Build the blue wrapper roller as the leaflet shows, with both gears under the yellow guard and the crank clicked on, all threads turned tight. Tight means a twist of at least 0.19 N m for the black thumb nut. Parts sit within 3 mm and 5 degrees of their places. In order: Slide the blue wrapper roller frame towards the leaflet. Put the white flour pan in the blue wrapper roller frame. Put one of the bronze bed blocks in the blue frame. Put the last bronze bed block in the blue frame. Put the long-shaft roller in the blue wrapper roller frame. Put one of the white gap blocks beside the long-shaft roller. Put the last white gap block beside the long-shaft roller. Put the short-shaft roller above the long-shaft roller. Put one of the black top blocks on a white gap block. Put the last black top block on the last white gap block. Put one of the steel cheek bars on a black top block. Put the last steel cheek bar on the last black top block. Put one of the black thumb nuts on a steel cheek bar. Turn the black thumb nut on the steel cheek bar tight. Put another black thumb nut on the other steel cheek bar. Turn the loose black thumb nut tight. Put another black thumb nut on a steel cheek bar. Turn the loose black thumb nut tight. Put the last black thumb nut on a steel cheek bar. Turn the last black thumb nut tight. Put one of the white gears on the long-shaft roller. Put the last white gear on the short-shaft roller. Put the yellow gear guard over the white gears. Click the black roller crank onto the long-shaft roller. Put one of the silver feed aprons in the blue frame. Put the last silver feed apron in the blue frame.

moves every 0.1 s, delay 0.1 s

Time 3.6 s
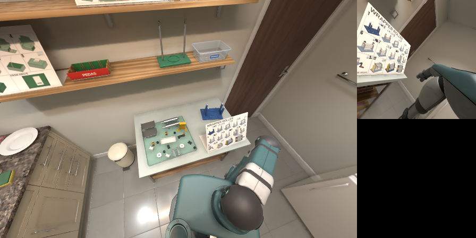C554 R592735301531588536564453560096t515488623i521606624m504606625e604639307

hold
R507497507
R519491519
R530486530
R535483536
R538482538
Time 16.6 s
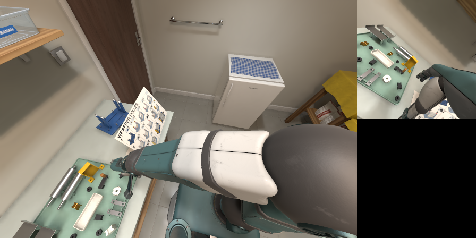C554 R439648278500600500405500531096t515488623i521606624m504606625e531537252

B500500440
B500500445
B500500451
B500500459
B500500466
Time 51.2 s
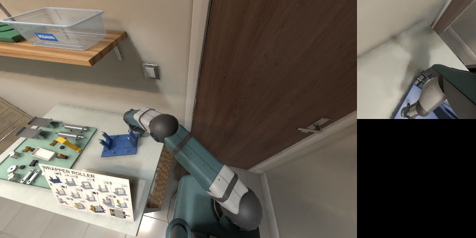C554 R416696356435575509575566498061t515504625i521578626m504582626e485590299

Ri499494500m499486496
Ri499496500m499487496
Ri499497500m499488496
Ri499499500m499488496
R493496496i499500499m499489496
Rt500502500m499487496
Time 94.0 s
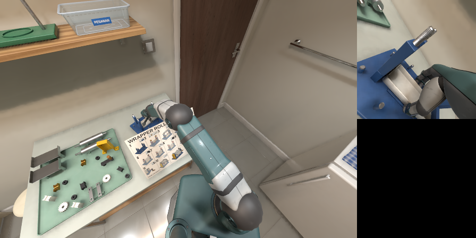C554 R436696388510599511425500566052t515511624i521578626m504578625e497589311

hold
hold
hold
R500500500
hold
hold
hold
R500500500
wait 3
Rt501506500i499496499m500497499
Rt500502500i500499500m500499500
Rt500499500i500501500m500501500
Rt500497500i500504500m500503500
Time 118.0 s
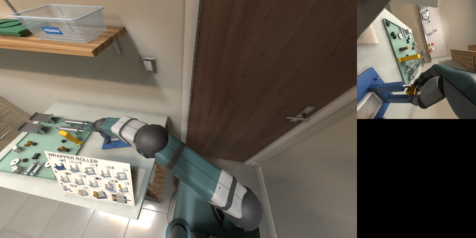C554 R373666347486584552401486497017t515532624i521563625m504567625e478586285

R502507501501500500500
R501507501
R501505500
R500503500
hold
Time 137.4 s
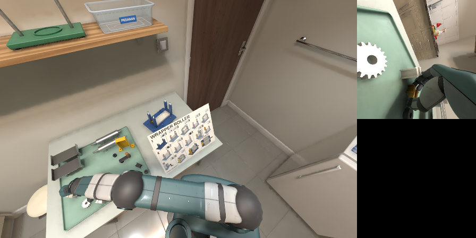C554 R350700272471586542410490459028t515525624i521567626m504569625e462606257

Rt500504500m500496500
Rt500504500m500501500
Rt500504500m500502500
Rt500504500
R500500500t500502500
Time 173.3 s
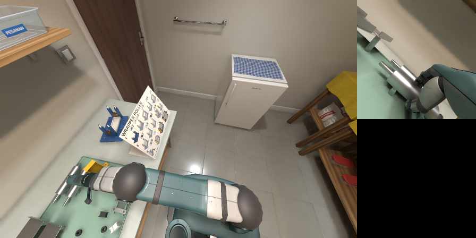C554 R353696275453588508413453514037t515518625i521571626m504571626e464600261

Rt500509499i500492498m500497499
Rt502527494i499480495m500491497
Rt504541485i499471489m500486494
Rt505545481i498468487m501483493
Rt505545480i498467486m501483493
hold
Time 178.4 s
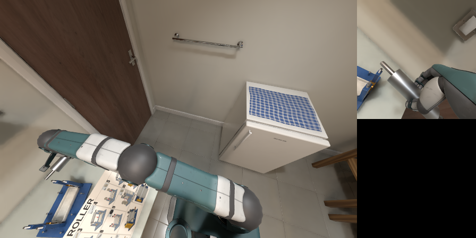C554 R358651297497600499404497529033t514521624i520568626m503568625e472584268

B513500501
B506500501
B501500510
B499500526
R500497498 B500500544
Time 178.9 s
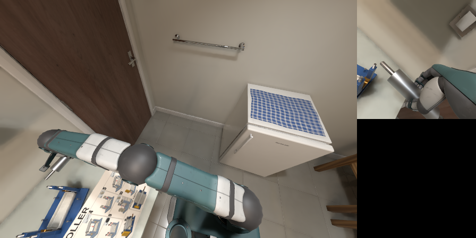C554 R357651297497600499404497529033t514521624i520568626m503568625e472584268

R500497498 B500500558
B500500565
R501498498 B500500564
B500500556
R501497501 B500500543
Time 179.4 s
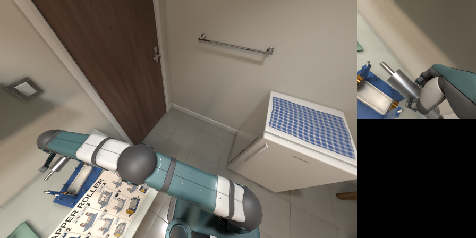C554 R357651297497600499404497529033t514521624i520568626m503569625e472584269

R501497502 B500500524
R502497502
R502497502
R501497501
hold
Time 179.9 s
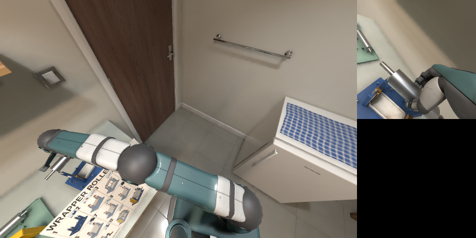C554 R358651297497600499404497529033t514521624i520568626m503569625e472584268

hold
hold
R502503501501500504500
R503509501503500509500
R506514502504500512500
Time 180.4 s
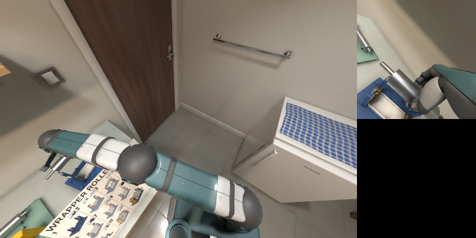C554 R357652297495600500404495529033t514521624i520568626m503569625e472583269

R506515502505500513500
R505515502504500512500
R504512502503500509500
R503506501
R502501500501500501500
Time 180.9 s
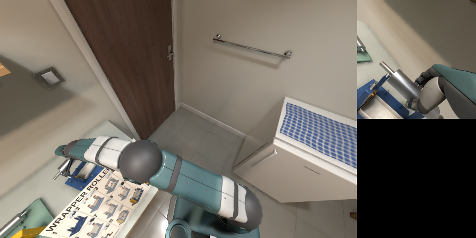C554 R359660299475597507408474528033t514521624i520568626m503569625e475577268

hold
hold
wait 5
R502497500
hold
hold
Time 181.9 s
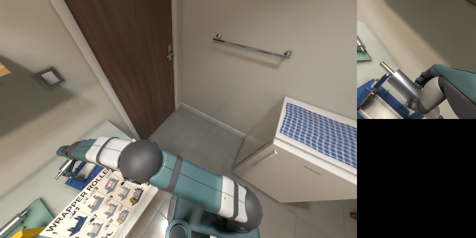C554 R359661299474596507408473528033t514521624i520568626m503569625e475577268

hold
R500499500499500495500
R498501500497500490500
R497503500496500487500
R497504500496500485500
R497504500496499485500
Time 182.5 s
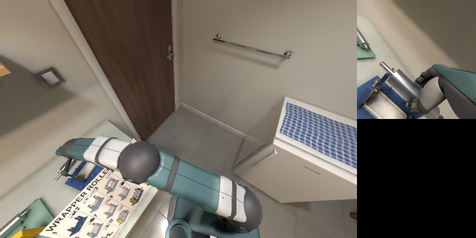C554 R359662299486599504405485529033t513521624i520568626m503569625e473581269

R497505500496499487500
R499511500498500492500
R500517500499500497500
R501521500
R501522500500500500500
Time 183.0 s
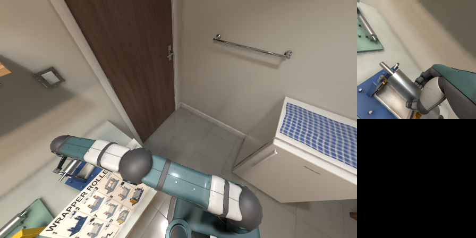C554 R358669299505600499404505528033t513521624i520568626m503569625e468596270

R501522500
R500519500
R500511500
hold
R501497500
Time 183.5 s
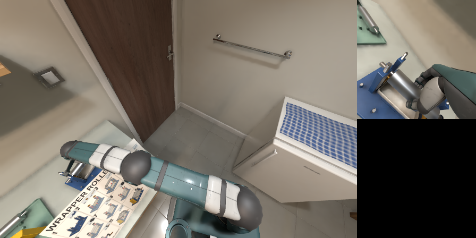C554 R358680298505600499404505528033t513521624i520568626m503569625e466602271

Rt507545480
R501498500
hold
hold
hold
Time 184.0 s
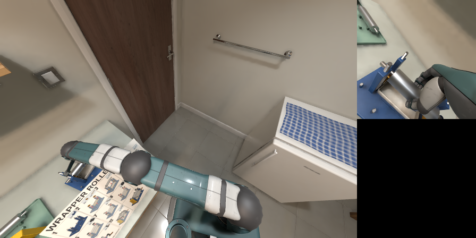C554 R358680298505600499404505528033t514521624i520568626m503569625e466602271

R501498500
R500500499
R500502499
R500503500
R500502500
R500502500
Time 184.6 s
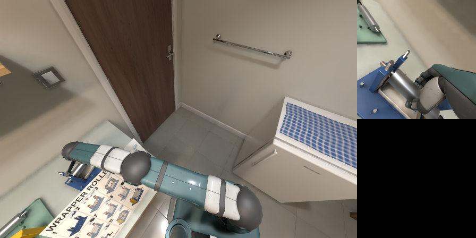C554 R358682298505600499404505528033t514521624i520568626m503569625e466603271

R501502500
R501502500
R501502500
R501503500
R501503500
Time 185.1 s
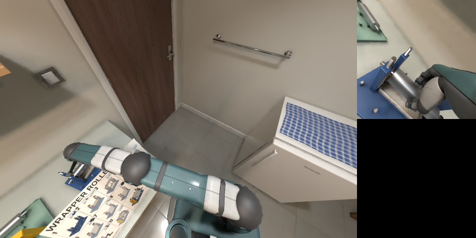C554 R358684298505600499404505528033t514521624i520568626m503569625e466604271

R501503500
R500501500
hold
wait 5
R501498500500501500500
hold
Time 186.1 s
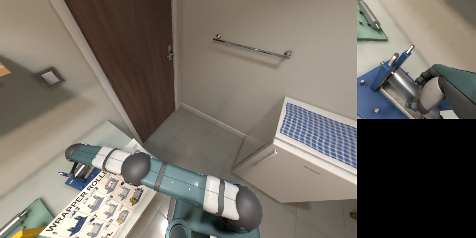C554 R358686298505600499404505528033t514521624i520568626m503569625e465606271

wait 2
R501499500500500500500t503525494i500482495m501492498
Rt500499500i500499500m500499500
Rt500498500i500502500m500502500
Rt500497500i499504500m500504500
Rt501492499i500510499m500510499
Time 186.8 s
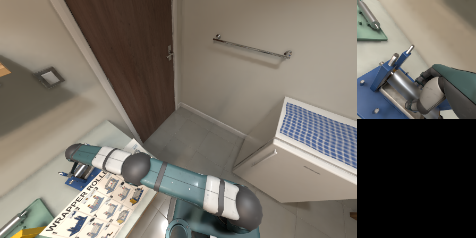C554 R358686298505600498404505529037t514518625i520570626m503570626e465606271

Rt501488499i500516499m500516499
Rt501492500i501511500m501510500
Rt501498500i501504500m501504500
hold
Rt500502500
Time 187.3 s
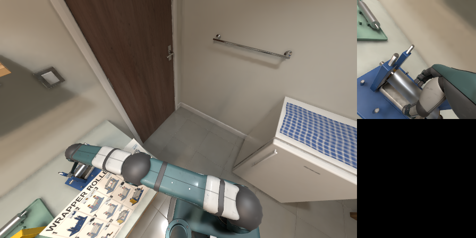C554 R358686298505600498404505529059t515509624i521584626m504583625e465606271

Ri500499500
Rt500501500
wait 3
R501486500t500507500i500494500m500494500
R504472499t500513500i500488500m500488500
R513462497t500504500i500496500m500495500
R523461494t501512499i500493499m500497499
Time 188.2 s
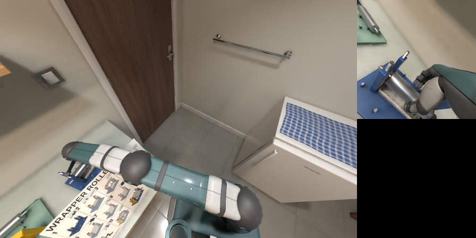C554 R359679298505600498404505529042t515518624i521575626m504575625e466601271

R529462492t500502500i500496500m500496500
R533464491t500503500i500496500
R534464491t500505499i500496499m500498499
R534465491t502522494i500485496m500493498
R529470492t500504500i500496500m500498500
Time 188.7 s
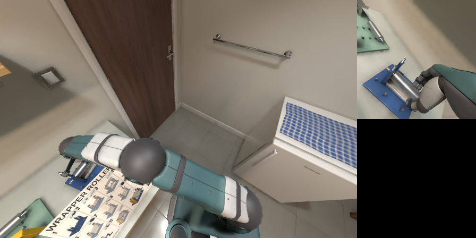C554 R374660294504600499404504529030t516525623i521569625m504571625e477573267

R522477494t501509498i500494499m500495499
R512487497t499487503i500509502m500503501
R505496499t499490502
hold
hold
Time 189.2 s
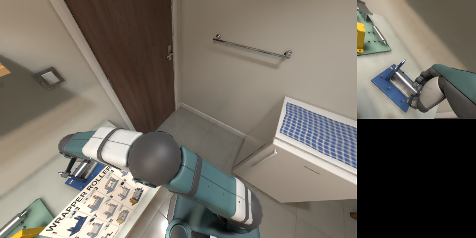C554 R382652292505600498404505529029t515525624i521569625m504570625e486562265

hold
hold
hold
R499500500
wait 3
B500500496
B500500485
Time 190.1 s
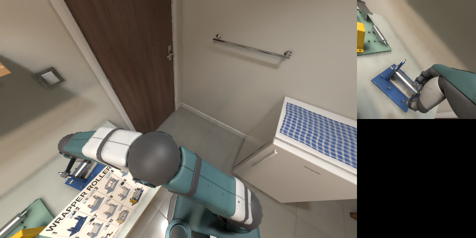C554 R382652292505600498404505529032t515523624i521570625m504571625e486562265

B500500469
R501500502 B500500453
B500500440
R501500501 B500500432
B500500428
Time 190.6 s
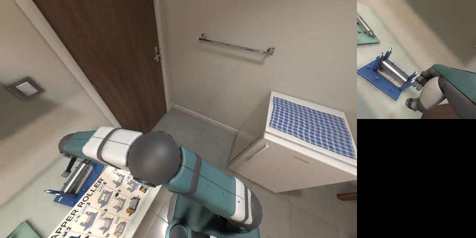C554 R382652292505600498404505529032t515523624i521570625m504571625e486562265

B500500429
B500500433
B500500443
B500500457
B500500473
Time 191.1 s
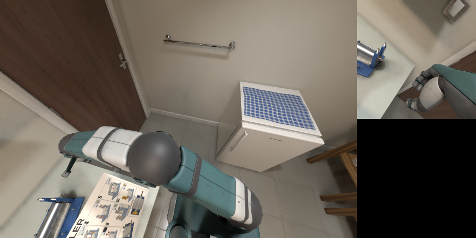C554 R382652292505600498404505529032t515523624i521570625m504571625e486562265

R500500499 B500500489
R500500498 B497500498
B493500501
B488500501
B484500501
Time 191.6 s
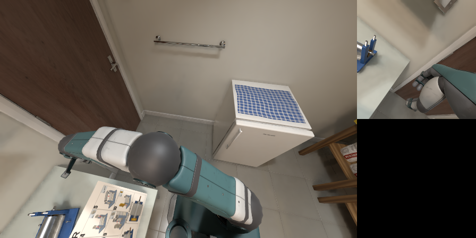C554 R382652291505600498404505529032t515523624i521570625m504571625e486562265

B479500501
B474500501
B469500501
B465500500
B461500500
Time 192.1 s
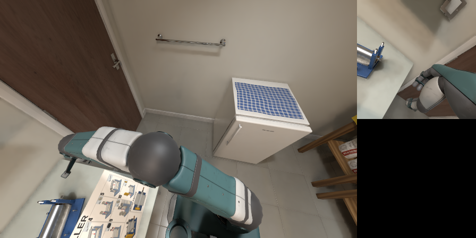C554 R382652292505600498404505529032t515523624i521570625m504571625e486562265

B457500501
B452500501
B448500501
B445500501
B442500501
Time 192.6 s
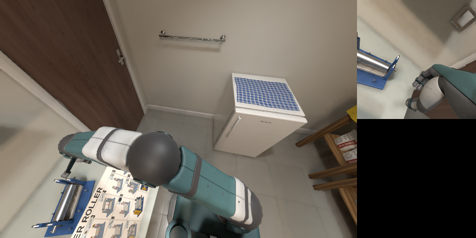C554 R382652292505600498404505529032t515523624i521570625m504571625e486562265

B439500501
B436500501
B433500501
B430500501
B428500502
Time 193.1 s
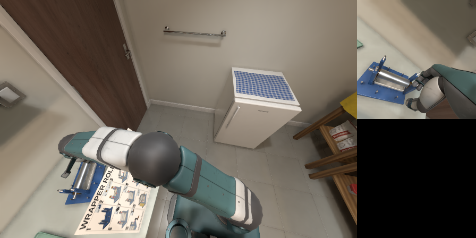C554 R382652292505600498404505529032t515523624i521570625m504571625e486562265

B427500502
B425500502
B423500501
B422500501
B422500502
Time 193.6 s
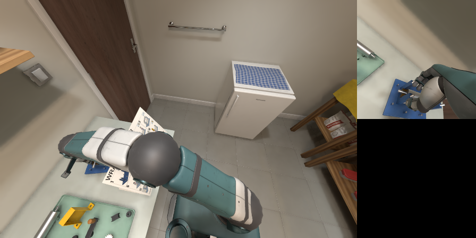C554 R382652292505600498404505529032t515523624i521570625m504571625e486562265

B422500502
B422500502
B421500501
B421500501
B422500501
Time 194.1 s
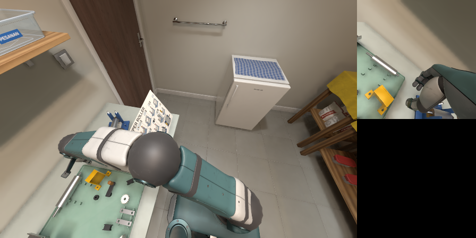C554 R382652292505600498404505529032t515523624i521570625m504571625e486562265

B424500502
B425500502
B427500502
B429500501
B431500501
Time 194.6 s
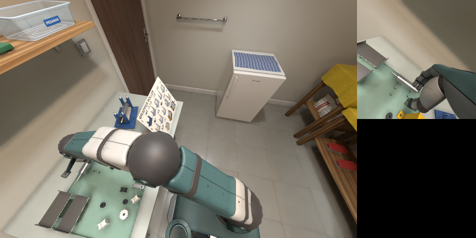C554 R382652292505600498404505529032t515523624i521570625m504571625e486562265

B433500501
B435500501
B438500501
B442500501
B445499501
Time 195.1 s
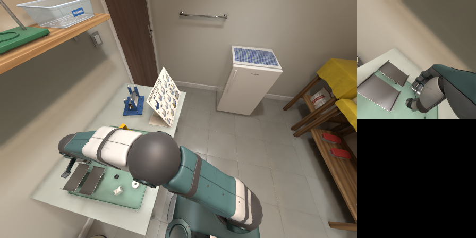C554 R382652292505600498404505529032t515523624i521570625m504571625e486562265

B449499501
B452500500
B457500499
B461500500
B465500501
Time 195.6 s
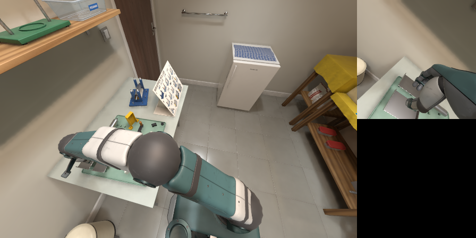C554 R382652292505600498404505529032t515523624i521570625m504571625e486562265

B469500500
B474500500
B479500500
B483500500
B488500501
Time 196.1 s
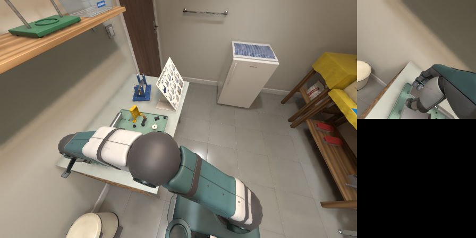C554 R382652292505600498404505529032t515523624i521570625m504571625e486562265

B493500501
hold
hold
hold
hold
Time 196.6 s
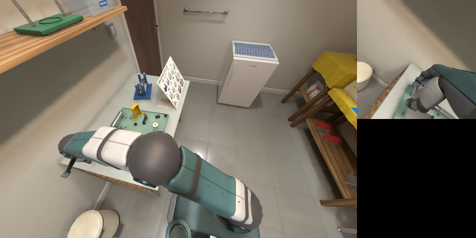C554 R382652292505600498404505529032t515523624i521570625m504571625e486562265

R511509505499504501500
R523519512497508502500
R533526517496512504500
R536528518495514504500
R539531519495515504500
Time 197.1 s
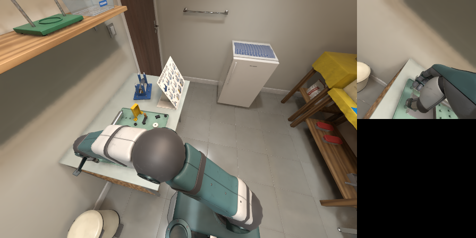C554 R390659296501600495408503538032t515523624i521570625m504571625e489560267

R539532519495515504500
R539532520495515505500
R539532520496515505500
R539532520496515505500
R539531520496515504500
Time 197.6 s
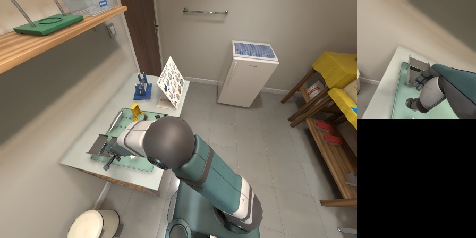C554 R409675305490599487421500561032t515523624i521570625m504571625e493558272

R534527517496513504500
R527521514497510503500
R516512508498506502500
R506504504
hold
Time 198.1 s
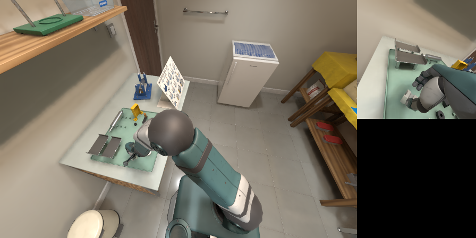C554 R424687312480597483435500576032t515523624i521570625m504571625e493561279

hold
hold
hold
R500500500500500500500
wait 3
R501505500498504503500
R501512500496507505500
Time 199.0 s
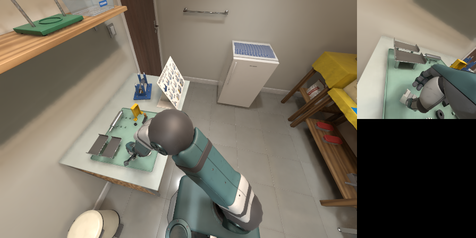C554 R424688312480597483436500577032t515523624i521570625m504571625e493561279

R501519500497506504500
R501521500498503502500
R501514500
hold
hold
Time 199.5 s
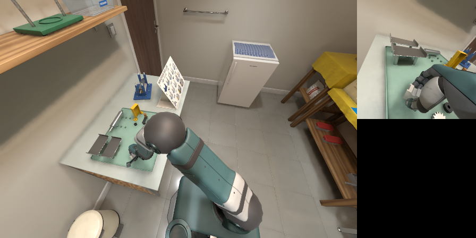C554 R424695312474595481442500581032t515523624i521570625m504571625e489567282

hold
Rt500505500i500496500m500496500
hold
Rt500505500i500495500m500496500
Rt500504500i500495500m500496500
Rt500504500i500496500m500496500
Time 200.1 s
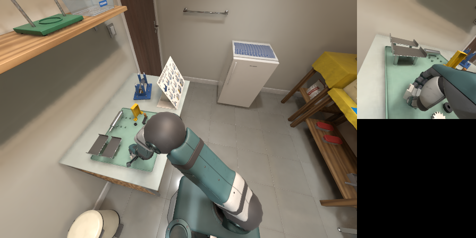C554 R424695312474595481442500581023t515528624i521566625m504567625e489567282

Rt500504500i500495500m500496500
Rt500499500i501500500m500495500
Rt500502499i500498499m500500499
Rt500505498i500497499m500500499
Rt500507498
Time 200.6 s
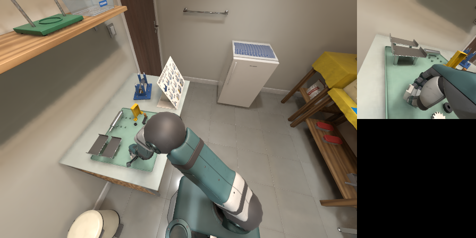C554 R424695312474595481442500581019t515529624i521563625m504563625e489567282

Rm500499500
Rt501504499
hold
hold
R500500500503496497500
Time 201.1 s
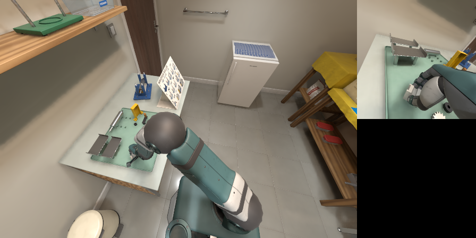C554 R424695312474595481442500581018t515531624i521563625m504564625e489567282

R499500500505491494500
R498500499507487492500
R498500498508485492500
R498500498508485492500
R498500498508485493500
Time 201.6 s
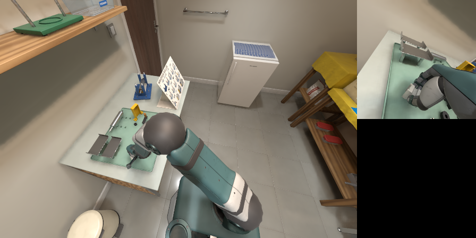C554 R424695312488599488427499568018t516531624i521563625m504564625e489566281

R499500497509484493500
R499500497509484493500
R499500498509484494500
R499501498510484495500
R500501498510484496500
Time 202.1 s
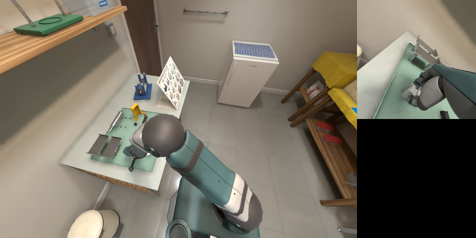C554 R423695312501600503411500545018t516531624i521563625m504564625e488566280

R500501497510484496500
R500501497511484496500
R500501497511484497500t499504500i500496499
R501501497511485498500
R501501498512485498500
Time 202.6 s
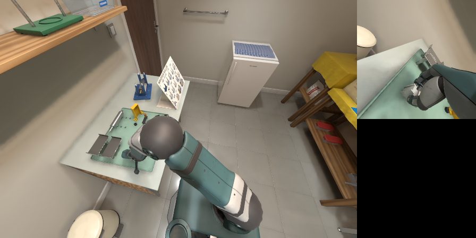C554 R423696311504597524402499518018t515530624i521563625m504564625e488566278

R501501498512485499500
R501501498512486500500
R501501498511488500500
R501501498509490500500
R501501499506494500500
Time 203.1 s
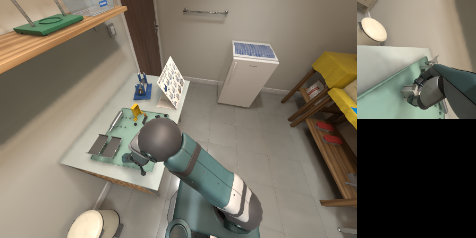C554 R424696311497590544400500494018t515530625i522563625m504564625e487566277

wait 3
Rt501502500i500498500
Rt501500500i500499500m500499500
Rt500498500i500502500m500502500
Rt500496500i500504500m500505500
Rt500495500i500505500m500506500
